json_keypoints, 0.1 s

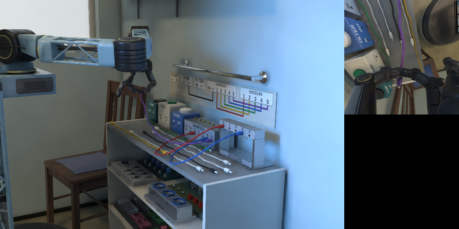R 614 3 187, 2 4 -100, -91 41 -1, 0, tips 0 -11 157, 30 109 168, 0 6 159, -30 110 169. Camera -273 -1701 491, 52 83 -21, 85 -53 0
{"arm": {"points": [610.6, -1.7, 306.9, 622.7, -1.1, 187.1, 604.4, 7.1, 187.0], "thumb": [0.0, -11.0, 157.2], "index": [30.3, 108.6, 168.4], "middle": [0.0, 6.4, 159.3], "ring": [-30.3, 109.5, 169.0]}}

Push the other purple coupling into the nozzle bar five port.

{"arm": {"points": [605.9, -25.7, 356.5, 620.3, -22.3, 237.0, 602.5, -13.1, 236.8], "thumb": [0.0, 6.7, 144.6], "index": [30.3, 100.6, 172.4], "middle": [0.0, -21.0, 138.2], "ring": [-30.3, 104.3, 172.0]}}
